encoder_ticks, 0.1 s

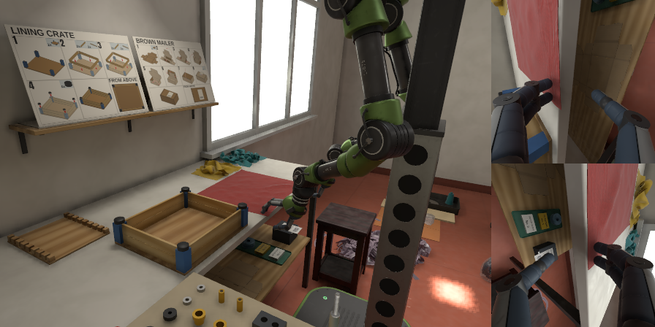R joints -9 -31 92 -2 -50 10, 323 -199 -16, 77 1 -64, 64 1 77, 59, tips 0 -37 146, 12 39 147, -12 39 147. L joints -30 -30 91 -7 -53 34, 317 160 -17, 77 1 -64, -64 -1 -77, 58, tips 0 37 146, 12 -39 147, -12 -39 147. Torso joints 759. Base. Camera -163 1131 553, 50 -81 -31, -85 -53 2
1941,1693,3093,2026,1475,2159,59,0,-37,146,12,39,147,-12,39,147,1710,1706,3087,1973,1448,2435,58,0,37,146,12,-39,147,-12,-39,147,759,0,0,2048

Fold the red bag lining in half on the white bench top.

1934,1678,3103,2025,1476,2166,52,0,-32,146,12,34,147,-12,34,147,1687,1694,3097,1970,1446,2460,51,0,32,146,12,-34,147,-12,-34,147,759,0,0,2048
